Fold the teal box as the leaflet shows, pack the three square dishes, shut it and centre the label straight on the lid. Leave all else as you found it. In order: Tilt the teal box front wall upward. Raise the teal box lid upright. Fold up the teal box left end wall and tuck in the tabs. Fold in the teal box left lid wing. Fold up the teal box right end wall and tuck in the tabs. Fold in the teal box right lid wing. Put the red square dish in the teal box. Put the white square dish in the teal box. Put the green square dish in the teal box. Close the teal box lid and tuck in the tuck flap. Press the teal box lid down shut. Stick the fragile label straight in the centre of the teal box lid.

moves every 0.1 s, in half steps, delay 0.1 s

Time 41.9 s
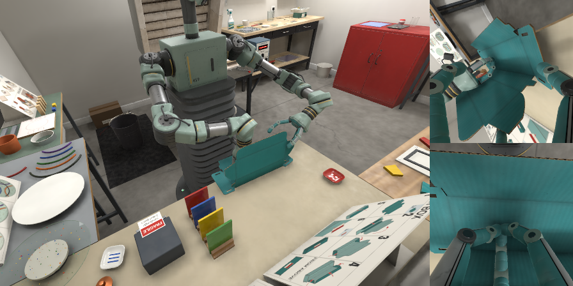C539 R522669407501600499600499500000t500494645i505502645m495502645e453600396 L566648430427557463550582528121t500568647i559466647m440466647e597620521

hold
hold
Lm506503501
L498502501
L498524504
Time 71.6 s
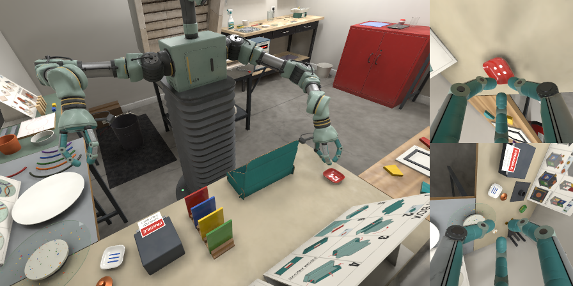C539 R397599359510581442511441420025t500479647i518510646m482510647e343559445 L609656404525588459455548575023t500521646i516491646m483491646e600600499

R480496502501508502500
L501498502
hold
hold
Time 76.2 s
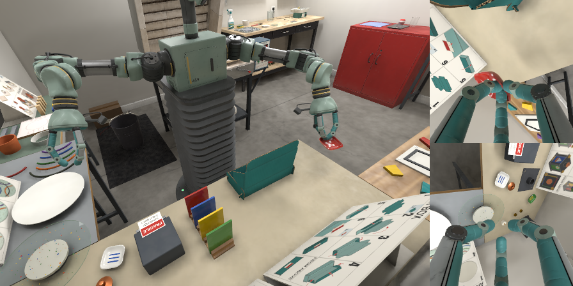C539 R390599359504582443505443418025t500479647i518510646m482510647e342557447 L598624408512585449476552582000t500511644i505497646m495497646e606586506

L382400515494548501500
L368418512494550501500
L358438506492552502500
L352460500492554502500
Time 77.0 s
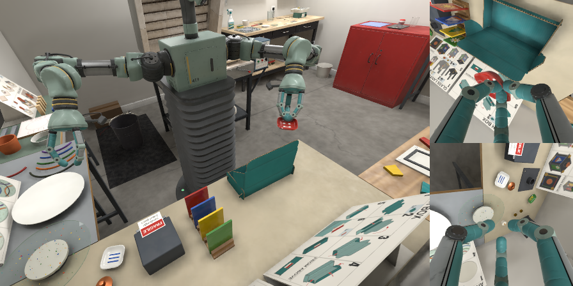C539 R390599359504582443505443418025t500479647i518510646m482510647e342557447 L557604409482581445520558579000t500511644i505497646m495497646e603579498

L383584478490554503500
L400606475490554503500e451612455
L418622471492552502500
L441636470492548502500
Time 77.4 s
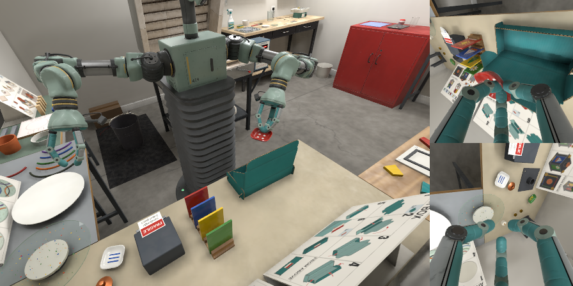C539 R390599359504582443505443418025t500479647i518510646m482510647e342557447 L538615405465579449541562567000t500511644i505497646m495497646e598590490

L460644470492544502500
L478650471492540502500
L491644473494536501500
L501606481496526500500
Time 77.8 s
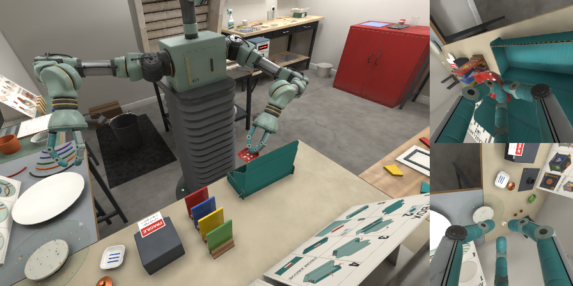C539 R390599359504582443505443418025t500479647i518510646m482510647e342557447 L529637400452576456555564553000t500511644i505497646m495497646e590608487

L501562490
L502522499497506499500
hold
hold
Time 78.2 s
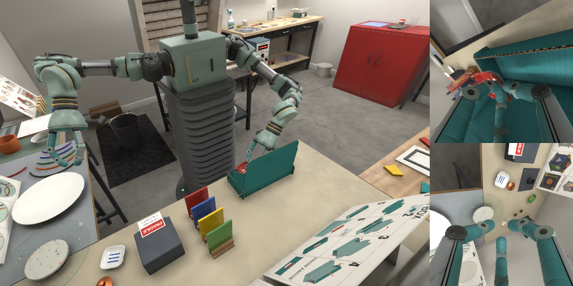C539 R390599359504582443505443418025t500479647i518510646m482510647e342557447 L529650398447576461560565546000t500511644i505497646m495497646e585616486

hold
L503520494501498497500
L505542488503498494500
L504558486
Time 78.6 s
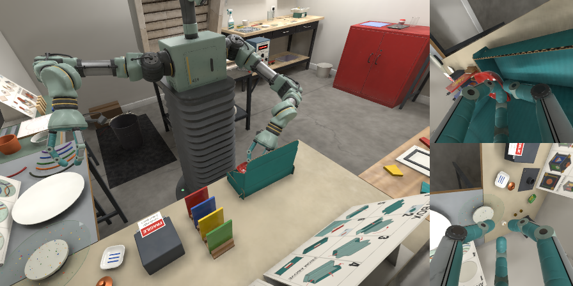C539 R390599359504582443505443418025t500479647i518510646m482510647e342557447 L529651398448576460561565545000t500511644i505497646m495497646e585616486

L503562489501500495500
L503558494
L503554498
L503544501
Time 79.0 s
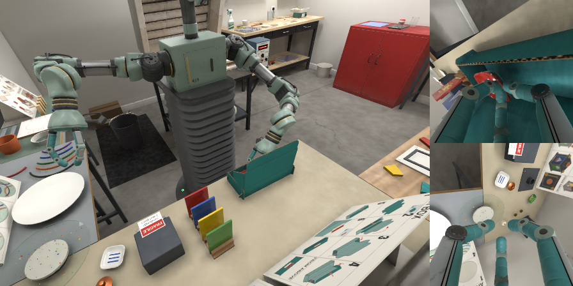C539 R390599359504582443505443418025t500479647i518510646m482510647e342557447 L530661395450578462562563547000t500511644i505497646m495497646e581619485

L501530502
L501518502
hold
hold
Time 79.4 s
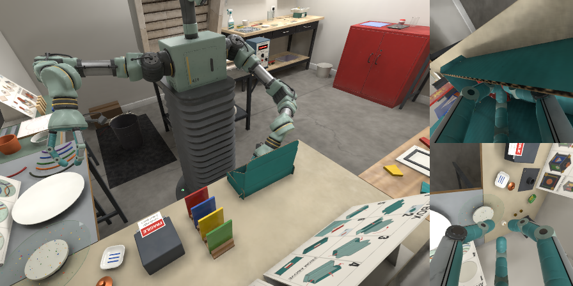C539 R390599359504582443505443418025t500479647i518510646m482510647e342557447 L530667395450578461562563546000t500511644i505497646m495497646e579622485

hold
hold
Lt500488493i483510487m518510487
Lt500501500i499500500m501500500
Lt500501500i501499500m499499500
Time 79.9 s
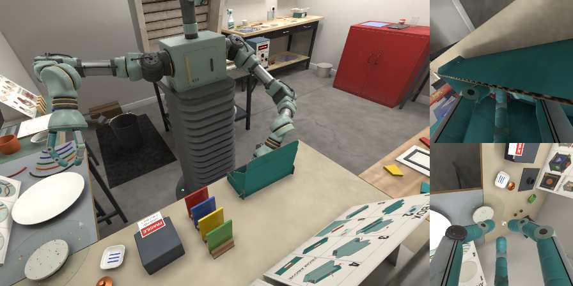C539 R390599359504582443505443418025t500479647i518510646m482510647e342557447 L530668395451578461562563546000t500511644i506497646m495497646e579623486

Lt500502500i502499500m498499500
Lt500503500i503499499m497499499
Lt500507500i508496499m492496499
Lt500510502i508496500m490495500
Lt500512503i507496501
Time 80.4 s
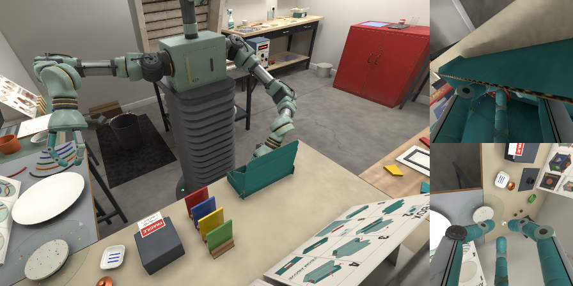C539 R390599359504582443505443418025t500479647i518510646m482510647e342557447 L530667395450578461562563546011t500516644i511493646m489494646e579623485

Lt500512504m496498501
Lt500512503
Lt500513504
Lt500513504
Lt500513505
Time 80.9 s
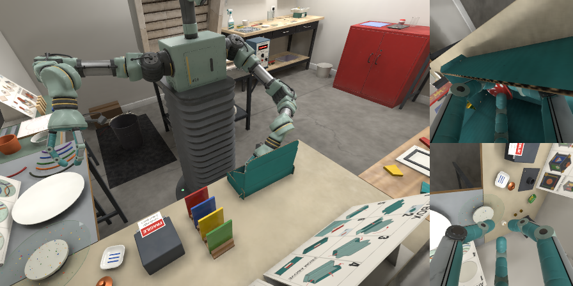C539 R390599359504582443505443418025t500479647i518510646m482510647e342558447 L530666395450578461562563546023t500520644i516491647m483490647e579622485

L500504504t500514505
L500504504t500514505
L499504503t500515505
L499502503
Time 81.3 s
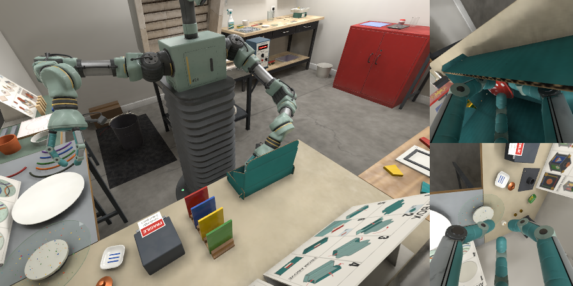C539 R390599359504582443505443418025t500479647i518510646m482510647e342558447 L530666394450577461562563546024t500522645i516491647m483490647e579622485

L500502504t500515504
hold
L504504507
L504486511
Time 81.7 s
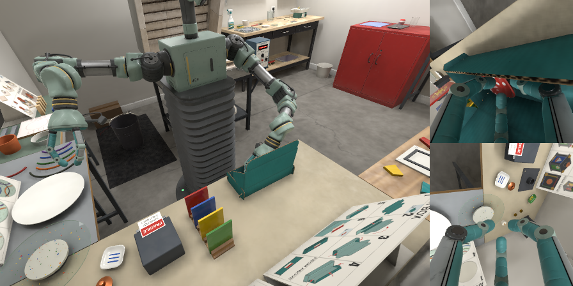C539 R390599359504582443505443418025t500479647i518510646m482510647e342558447 L529665394450577461562563546026t500524647i516491647m483490647e579622485

L504452519
L501418522
L498394524t500505501
L496400521t500489498
